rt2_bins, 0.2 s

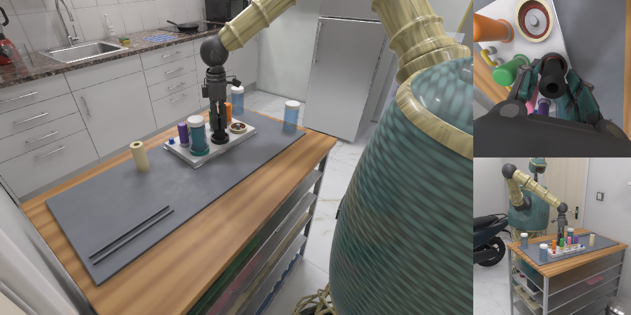R 685 -214 117, 0 0 -100, -69 73 0, 48. Base. Camera 168 403 546, 47 -65 -60, -82 -57 -2

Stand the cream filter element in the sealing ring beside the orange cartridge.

0 128 128 129 128 128 128 146 128 128 128
